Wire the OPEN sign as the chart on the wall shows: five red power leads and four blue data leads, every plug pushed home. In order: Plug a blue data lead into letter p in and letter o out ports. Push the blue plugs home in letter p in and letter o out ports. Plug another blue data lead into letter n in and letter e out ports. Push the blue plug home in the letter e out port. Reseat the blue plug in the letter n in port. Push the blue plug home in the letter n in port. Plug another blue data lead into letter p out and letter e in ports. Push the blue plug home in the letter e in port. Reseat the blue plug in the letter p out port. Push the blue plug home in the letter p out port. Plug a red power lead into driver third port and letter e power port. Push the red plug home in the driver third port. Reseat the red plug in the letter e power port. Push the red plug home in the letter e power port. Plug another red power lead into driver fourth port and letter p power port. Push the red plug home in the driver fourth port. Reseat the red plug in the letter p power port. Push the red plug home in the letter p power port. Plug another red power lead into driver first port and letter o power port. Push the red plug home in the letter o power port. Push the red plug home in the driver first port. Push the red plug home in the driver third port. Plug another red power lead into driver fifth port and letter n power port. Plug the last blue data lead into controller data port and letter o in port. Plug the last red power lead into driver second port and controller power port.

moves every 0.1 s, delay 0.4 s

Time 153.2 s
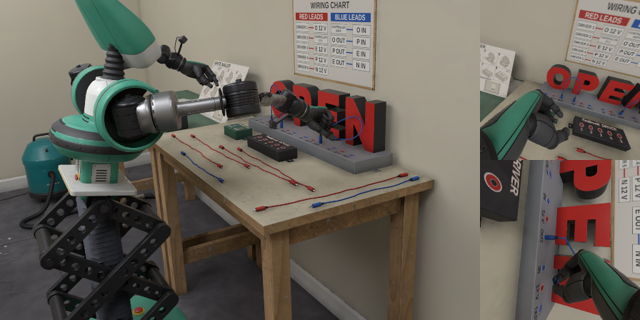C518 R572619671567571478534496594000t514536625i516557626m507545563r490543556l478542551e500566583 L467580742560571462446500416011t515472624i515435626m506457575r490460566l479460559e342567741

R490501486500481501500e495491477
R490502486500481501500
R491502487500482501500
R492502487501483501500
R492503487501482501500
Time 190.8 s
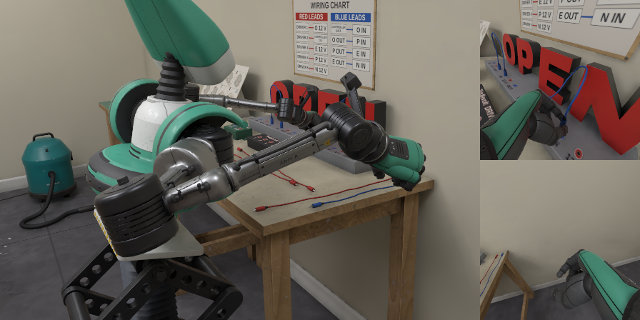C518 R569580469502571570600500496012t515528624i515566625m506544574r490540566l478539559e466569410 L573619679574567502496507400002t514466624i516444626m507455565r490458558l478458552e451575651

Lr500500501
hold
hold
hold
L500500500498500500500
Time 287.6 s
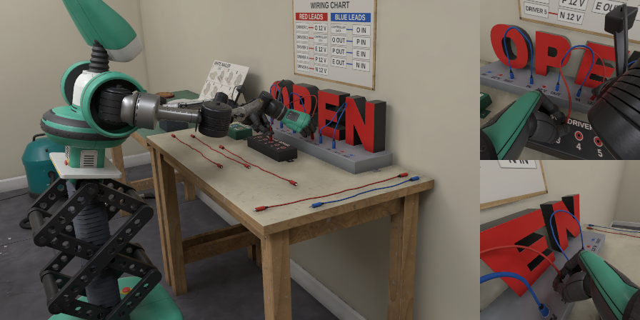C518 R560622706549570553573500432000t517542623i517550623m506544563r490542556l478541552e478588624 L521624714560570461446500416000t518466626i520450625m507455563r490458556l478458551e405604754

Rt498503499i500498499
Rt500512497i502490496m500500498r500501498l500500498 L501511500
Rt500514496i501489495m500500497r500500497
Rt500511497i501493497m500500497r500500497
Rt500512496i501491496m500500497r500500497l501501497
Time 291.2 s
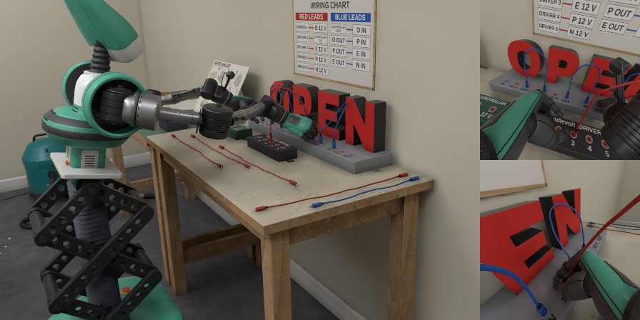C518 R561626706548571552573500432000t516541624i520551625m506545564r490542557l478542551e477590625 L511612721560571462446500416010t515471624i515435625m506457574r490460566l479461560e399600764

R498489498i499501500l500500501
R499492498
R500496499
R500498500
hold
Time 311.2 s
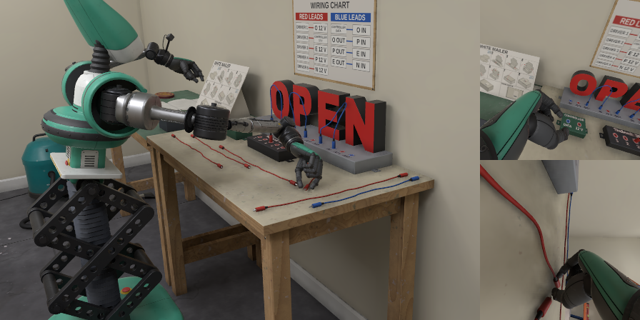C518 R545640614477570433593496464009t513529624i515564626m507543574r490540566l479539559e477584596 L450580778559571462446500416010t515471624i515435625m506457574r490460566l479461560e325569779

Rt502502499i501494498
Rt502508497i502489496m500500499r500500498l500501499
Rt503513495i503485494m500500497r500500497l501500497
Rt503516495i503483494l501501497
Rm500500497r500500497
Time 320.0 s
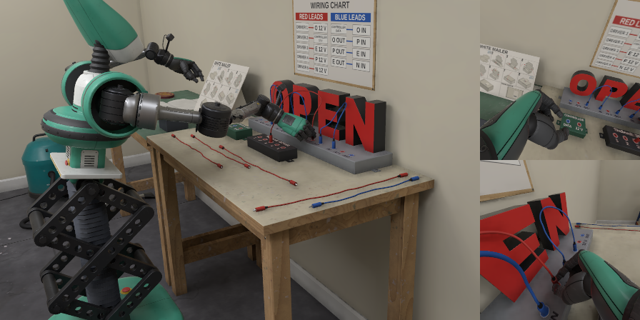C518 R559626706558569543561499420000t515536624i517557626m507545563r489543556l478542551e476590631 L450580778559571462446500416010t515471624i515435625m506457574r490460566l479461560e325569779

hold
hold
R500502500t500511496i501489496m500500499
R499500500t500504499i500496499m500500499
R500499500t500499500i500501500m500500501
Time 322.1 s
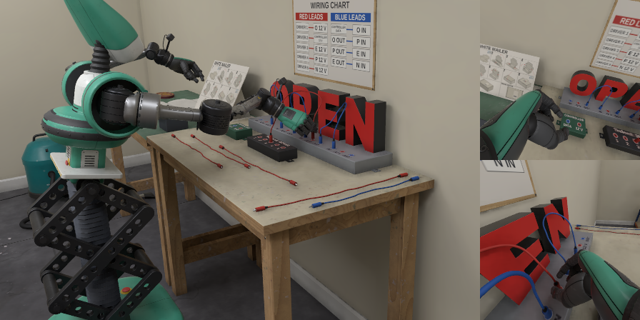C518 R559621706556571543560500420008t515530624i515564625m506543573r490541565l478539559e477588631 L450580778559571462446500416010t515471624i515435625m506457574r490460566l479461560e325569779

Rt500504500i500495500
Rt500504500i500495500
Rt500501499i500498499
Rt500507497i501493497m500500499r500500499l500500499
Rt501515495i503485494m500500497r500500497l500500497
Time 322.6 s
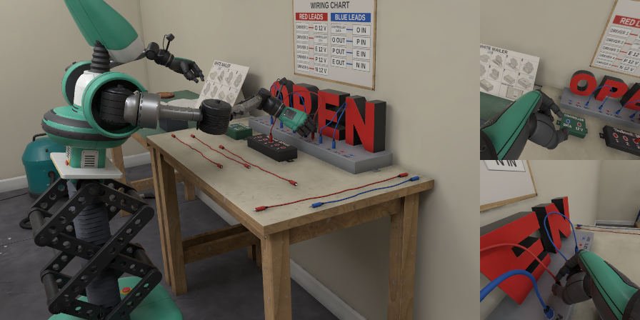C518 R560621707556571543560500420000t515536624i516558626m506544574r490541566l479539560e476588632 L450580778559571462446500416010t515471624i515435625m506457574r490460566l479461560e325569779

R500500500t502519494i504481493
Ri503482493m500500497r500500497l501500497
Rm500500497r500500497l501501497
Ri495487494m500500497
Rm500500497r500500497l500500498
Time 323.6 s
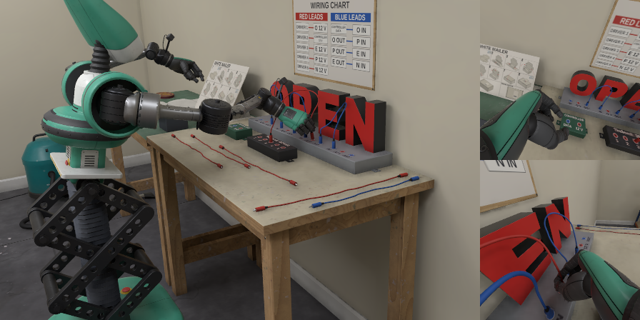C518 R560621707556570543560500420000t513543623i517549624m506544568r490541560l479540555e476588632 L450580778559571462446500416010t515471624i515435625m506457574r490460566l479461560e325569779

Rm500501498l500501499
Rt504513495i501488494m500501500
R499500500t503504498i497497497m500499504r500499502l500500501
R499499501t502493501i496506500m500499508r500498507l501498506
Rt503488501i498513501m500500508r500499505l501498507
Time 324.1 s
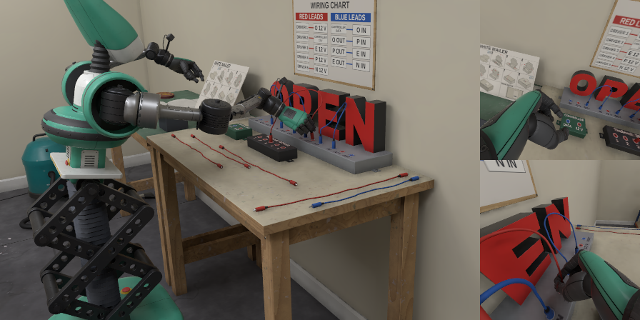C518 R560621707556570543560500420000t512542623i518550624m506544563r490542557l478541552e476588632 L450580778559571462446500416010t515471624i515435625m506457574r490460566l479461560e325569779

Ri498514502m500500506r500499504
R500499499t501493501i498510501m500500504r500500502l500500504
R499500498i499503500m500500502r500500502l500500502
Ri499500500m500500502r500500502
R500500498r500500502
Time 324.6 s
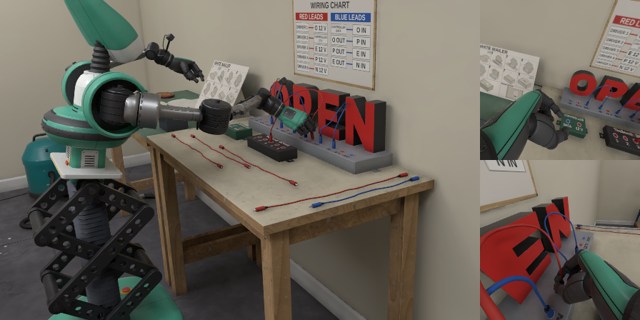C518 R560621707556571543560500420000t514537623i517555624m506544570r490540562l479539556e476588633 L450580778559571462446500416010t515471624i515435625m506457574r490460566l479461560e325569779

R500500499
hold
hold
hold
hold
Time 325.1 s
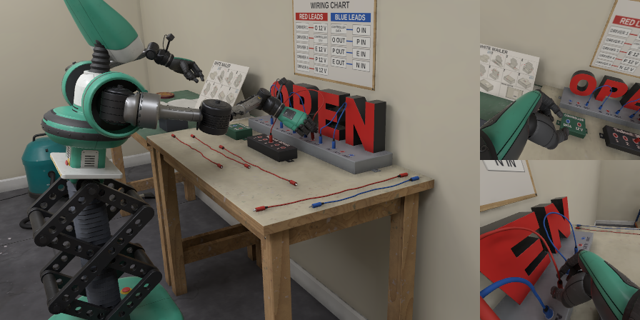C518 R559621707556571543560500420009t515530624i515564625m506544574r490540565l479539560e476588632 L450580778559571462446500416010t515471624i515435625m506457574r490460566l479461560e325569779

R499499498499500500500t499505500i500495500
R499499496
R499499496t500505500i501494500
Rt500505500i501494500
Rt500505500i500494500
Rt500505500i500494500
Rt501504498i501495498m500500499
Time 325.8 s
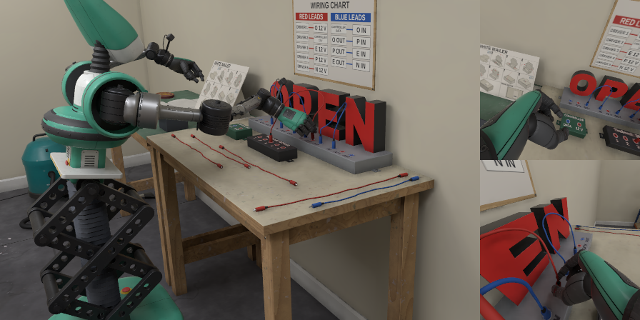C518 R559621706556571542560500420003t515534624i516560626m506544575r490540565l479539560e477588631 L450580778559571462446500416010t515471624i515435625m506457574r490460566l479461560e325569779

Rt501510496i502489495m500500497r500500498l500500498
Rt502517493i503484492r500500497
Rt502516495i503485494m500500497l501500497
Rt501510497i502490497m500500497r500500497
Rt500508498i501492498m500500497r500500497l501501497
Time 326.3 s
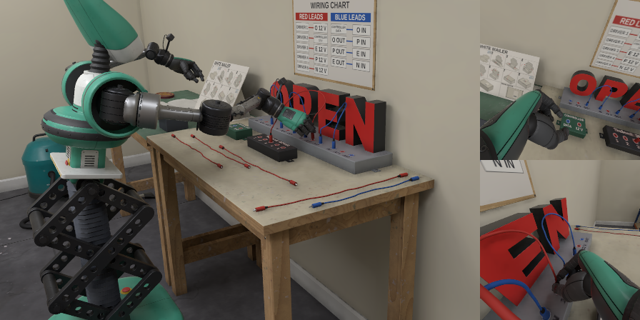C518 R559621705556571542560500420000t515537625i516555626m506544574r490540565l479539560e477588630 L450580778559571462446500416010t515471624i515435625m506457574r490460566l479461560e325569779

Rm500500497
R501501502m500500497r500500497l500500498
R503502503m500500497l500500498
R502505502t501510497i502490497m500500497r499501498l500500498
R501507501t501512496i502488496m500500497r499501498l500501498
R501510500t501514496i502487495
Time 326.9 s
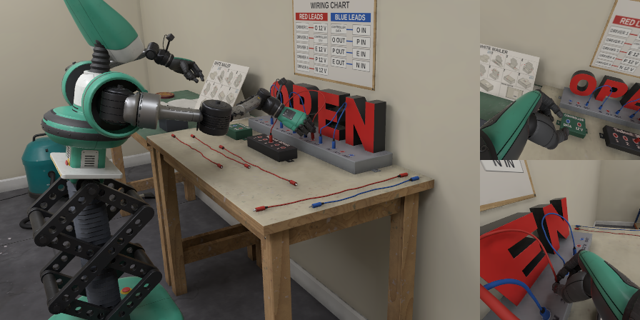C518 R559621705556571542560500420000t515538625i516555626m506544569r491540560l479540555e477588630 L450580778559571462446500416010t515471624i515435625m506457574r490460566l479461560e325569779

R501511499t500516495i502485494m500501498r500501499l500501499
R500513499t500517494i503483493l500501499
R500514500t500519493i503482493r500501499
R500514501r500501499
R501511500i502482492r500501499
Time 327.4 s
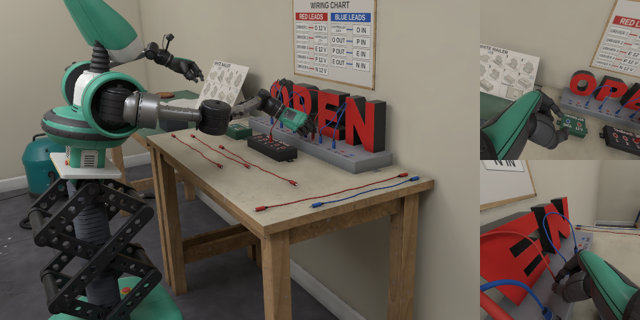C518 R560622706557570543560500420000t517537625i516554626m506544564r490541557l479541552e476589632 L449580778559571462446500416010t515471624i515435625m506457574r490460566l479461560e325569779

R501511500i503481492r500501499e500499502
hold
hold
hold
R501504500
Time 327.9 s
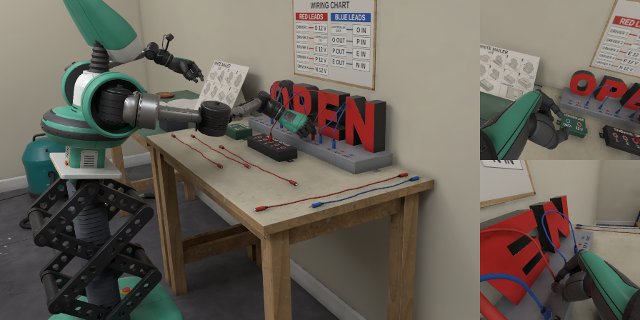C518 R560623706557570543560499420000t517538625i517554626m506545563r490542556l478542551e476589632 L449580778560571462446500416010t515471624i515435625m506457574r490460566l479461560e325569779

R500500499t498512495i499487494m500499502r500499502l500499501
R500499500t497500498i497499498m500500506r500498506l501497503
R499499499t497492499i497509499m500497509r500497507l501498507
R495496497t498491500i498512500m500499508r500499507
R491493492t498491500i498512500m500499504l500500504
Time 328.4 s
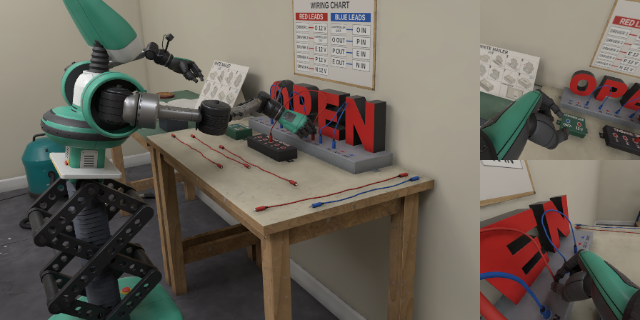C518 R559623706557570543560500420000t518538625i520554626m506545563r490543556l478542551e476588632 L449580778559571462446500416010t515471624i515435625m506457574r490460566l479461560e325569779

R488491483t499496500i498505500m500500502r500501503l500500502
R485491476t500499500i499501500m500500502r500500502
R488489473l500500501
R492487475
R496490483i500499500e502494482
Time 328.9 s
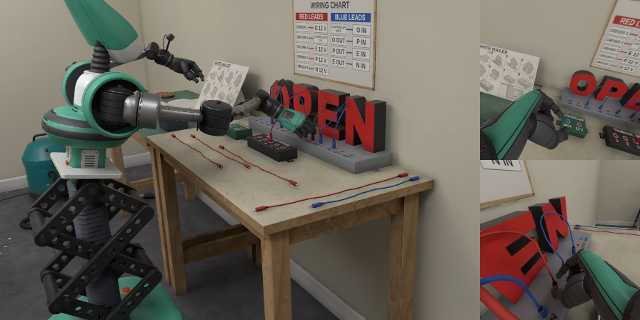C518 R558622704556571542560500420010t515529624i516565625m507543573r490540564l479539558e477588628 L450580778559571462446500416010t515471624i515435625m506457574r490460566l479461560e325569779

R499495492
hold
hold
hold
hold
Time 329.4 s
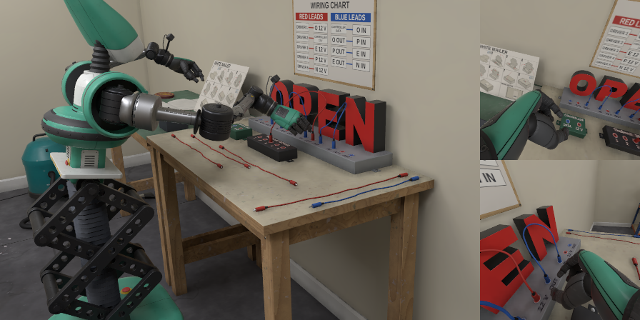C518 R552616692556571542560500420012t515528624i515566625m507543575r490540566l478539559e479587613 L450580778559571462446500416010t515471624i515435625m506457574r490460566l479461560e325569779

R499500494497498501500 L502503496502501503500
R497501489493495501500 L504507492505502505500
R497501484488493502500 L507510488508503507500
R496501481486491503500 L508511485510503509500
R496500479485490503500 L509511483511503510500
R496499479485490503500 L509511483511503510500
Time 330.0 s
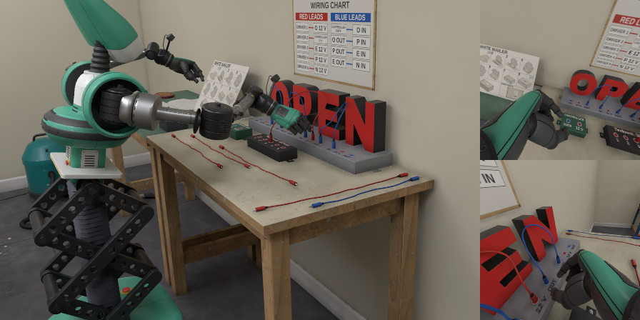C518 R552616691555572542561499421012t515528624i515566625m507543575r490540566l478539559e479587612 L450581777558572462445500416010t515471624i515435625m506457574r490460566l479461560e326569780

R495498479485490503500 L509510484511504510500
R495497479484490503500 L509509484511504510500
R496497480484490503500 L509508484511503510500e535506503
R496497480485490503500e497489483 L509509483511503510500
R495497480485490503500 L508509483511503510500
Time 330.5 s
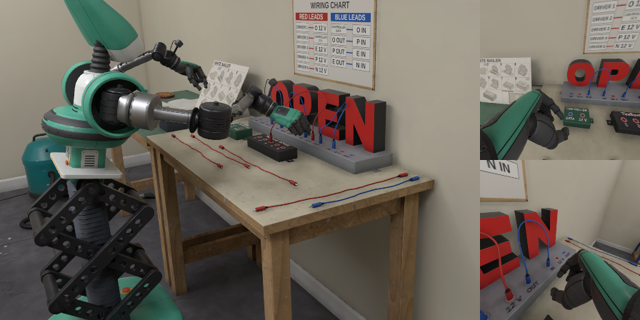C518 R549617680546584530574483435012t515528624i515566625m507543575r490540566l478539559e478584602 L454587770543586474441506420010t515471624i515435625m506457574r490460566l479461560e340577784

R495497479485490503500 L508509483511503510500
R495498479485490503500 L509509484511504510500
R495499480484490503500 L509510484511504510500
R495499480484490503500 L509510483511503510500
R495499479485490503500 L509511483512503510500
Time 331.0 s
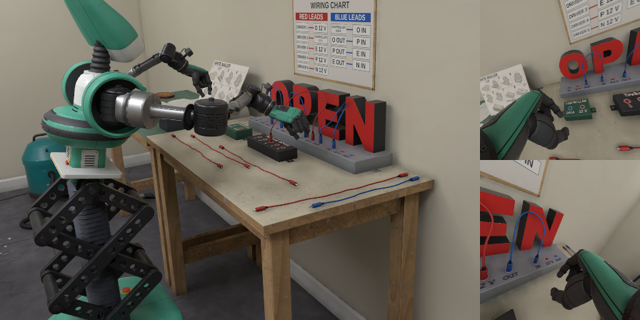C518 R546615668537592512586471457012t515528624i515566625m507543575r490540566l478539559e477579593 L458592762525596491434510425010t515471624i515435625m506457574r490460566l479461560e359581785

R494500479485490503500 L509512483511503510500
R494501480485490503500 L508513483511503510500
R494501480485490503500 L508514483511503510500
R494502479485490503500 L509515483511504510500e527492488
R494504478485490503500 L509516483511504510500e526486488
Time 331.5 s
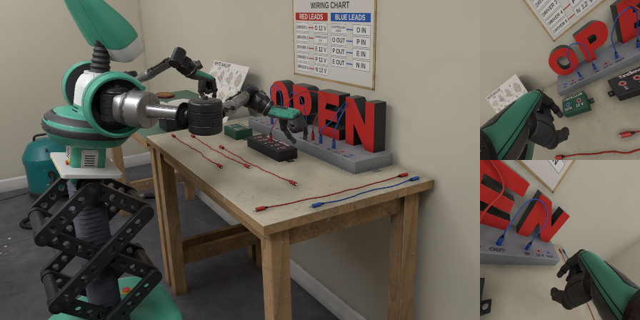C518 R543615656531595491593468484012t515528624i515566625m507543575r490540566l478539559e474576584 L462598754506599511428512432010t515471624i515435625m506457574r490460566l479461560e377582781

R494505478485491502500 L508517483511503509500e525485487
R494506479484490502500 L509519482510503509500e526487484
R494507479484490503500 L509520482510503510500e526487482
R494510478485490503500 L508523483511504510500e526486480
R494514478485490503500 L508526483511504510500e526486477
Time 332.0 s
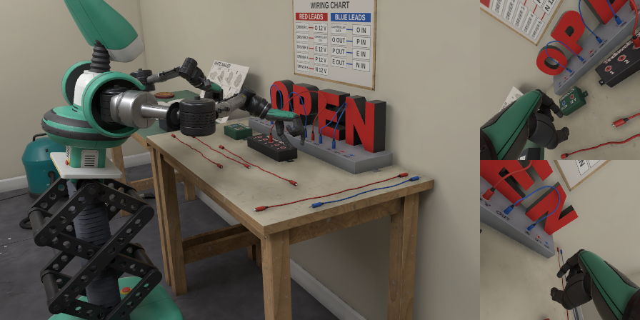C518 R539616644530591470595472511012t515528624i515566625m507543575r490540566l478539559e469574576 L466606745489594531421511439010t515471624i515435625m506457574r490460566l479461560e393579774

R494519479485490503500 L508530484510503510500e526488474
R494522481485491503500 L507533485510503509500e524490473
R495523486488493502500 L505531489508503507500e520495475
R497521492492495501500 L503525493505502505500e513502482
R498514496495497501500 L502517497503501503500
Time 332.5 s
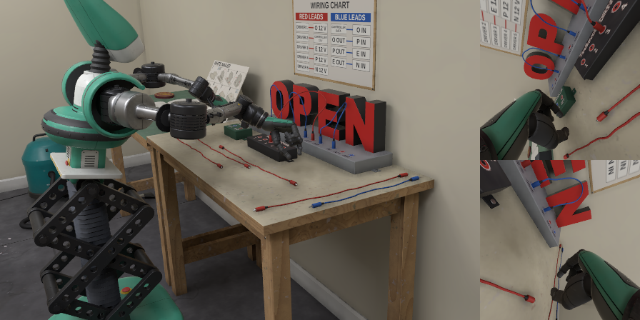C518 R536621632533580451592484536012t515528624i515566625m507543575r490540566l478539559e464574568 L470618737475582551416507446010t515471624i515435625m506457574r490460566l479461560e407572764

R498508499498498501500 L500510499
hold
R500501500500500500500
hold
hold
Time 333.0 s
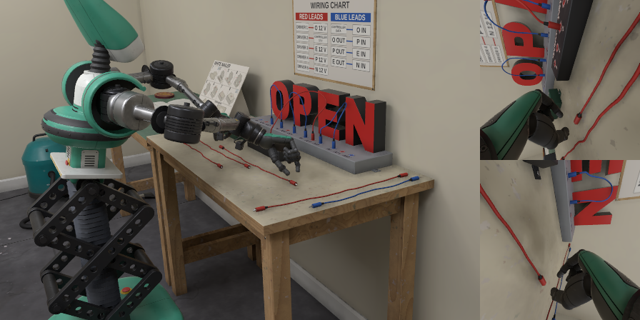C518 R534632624537571440587495549012t515528624i515566625m507543575r490540566l478539559e462576566 L473632732467570563414504450010t515471624i515435625m506457574r490460566l479461560e417571752

R500508500 L501507499
R500516500500499500500 L501514498
R500517499 L501516498501499500500
R500513499 L500513499
R499508500 L500508499
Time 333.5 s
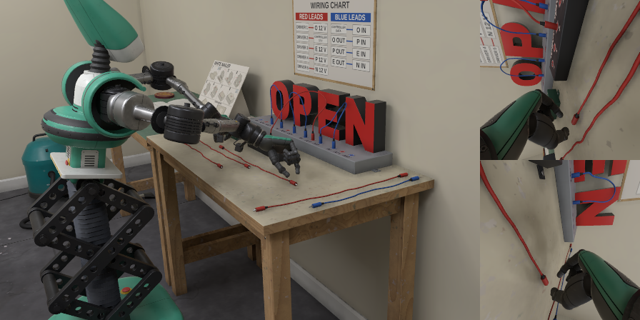C518 R534633625537571440587496549012t515528624i515566625m507543575r490540566l478539559e462576566 L473633732467571563413504450010t515471624i515435625m506457574r490460566l479461560e416571752

R499504500 L500504500
hold
hold
Rt502500501 Lt502501501
Rt503500501
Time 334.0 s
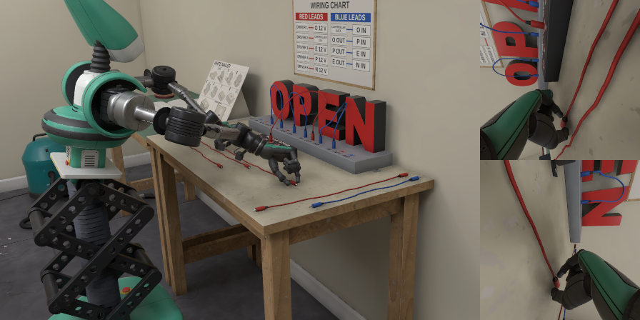C518 R534640624538571440587496550011t514528624i515566625m507543575r490540566l478539559e462578567 L473640731466570563414504449010t514471624i515435625m506457574r490460566l479461560e418575750

Rt502501501i500498500 Lt502499501i500503500
Rt502505500i501495500 Lt501496500i500505500
Rt502506500 L500502501t501495500i500505500
Rt502506500i501495500 Lt502494500i501506500
Rt502506500i500495500 Lt502495500i501506500
Rt502506500i501495500 Lt502495500i501507500
Rt502506500i501494500 L499502500t501494500i501508500
Rt502504499i501496499 Lt502497499i501506498
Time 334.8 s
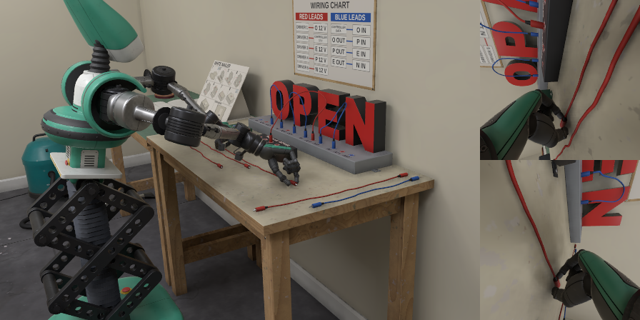C518 R534640624538571440587496550007t513531625i516562625m507543575r490540566l478539559e463578567 L473640731467570563414504449006t513469624i515438626m506457574r490460566l479461560e418575750

Rt502509497i501491497m500500498r500500498l501500499 Lt502492497i502511496m500500498r500500499l500500499
Rt502514494i502486494m500500497r500500497l501500497 Lt503487495i503516493m500500497r500500497l500500497
R500501500499500500500t503515494i503484494m500500497 Lt502485495i503518493m500500497l501500497
Rt503515495i503483494m500500497r500500497l501500497 Lm500500497r500500497
Ri503484494m500500497r500500497l500500498 Lm500500497r500500497l501499498
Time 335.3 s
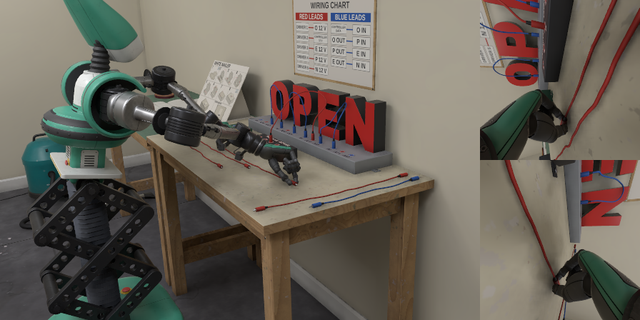C518 R534640624538571441587495550000t514536625i516559627m507543575r490540566l478539559e462578567 L473640731467570563414505449001t514464625i515441627m506457574r490460566l479461560e418575750

R500502500m500500497l500500498 Lm500500497l500500498
Rt502515495m500500497r500500497l500500498 L499503500m500500497r500500497l500500498
Lm500500497r500500497l500500498
Rm500500497r500501497l500501498
Lm500500497r500499497l500499498
